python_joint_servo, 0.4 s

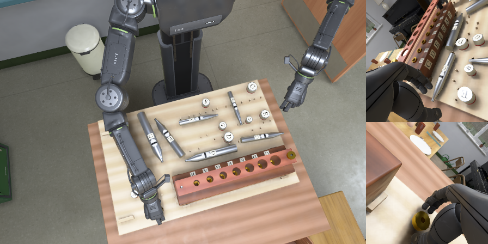R joints 66 32 -81 43 67 -36 19, 698 -306 29, 0 0 -100, 100 0 0, 43, tips 13 11 105, 20 67 106, 5 67 105, -9 33 55, -18 33 50. L joints 104 79 -122 121 78 -36 8, 451 270 153, 0 0 -100, -79 61 0, 33, tips 13 -17 105, 20 -62 106, 5 -63 105, -8 -34 56, -18 -33 50. Torso joints 873. Base. Camera 753 -219 1133, -32 8 -94, 27 96 -1
right.servo_j([1.145, 0.555, -1.420, 0.756, 1.168, -0.631, 0.337])
right.gripper.move(0.043)
right.move_thumb(0.013, 0.011, 0.105)
right.move_index(0.020, 0.067, 0.106)
right.move_middle(0.005, 0.067, 0.105)
right.move_ring(-0.009, 0.033, 0.055)
right.move_little(-0.018, 0.033, 0.050)
left.servo_j([1.817, 1.378, -2.128, 2.118, 1.357, -0.632, 0.137])
left.gripper.move(0.033)
left.move_thumb(0.013, -0.017, 0.105)
left.move_index(0.020, -0.062, 0.106)
left.move_middle(0.005, -0.063, 0.105)
left.move_ring(-0.008, -0.034, 0.056)
left.move_little(-0.018, -0.033, 0.050)
torso.move(0.873)
base.move(0.000, 0.000, 0.000)

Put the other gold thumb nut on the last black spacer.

right.servo_j([1.142, 0.548, -1.419, 0.744, 1.169, -0.625, 0.332])
right.gripper.move(0.032)
right.move_thumb(0.013, 0.017, 0.105)
right.move_index(0.020, 0.061, 0.106)
right.move_middle(0.005, 0.062, 0.105)
right.move_little(-0.017, 0.033, 0.050)
left.move_thumb(0.013, -0.016, 0.105)
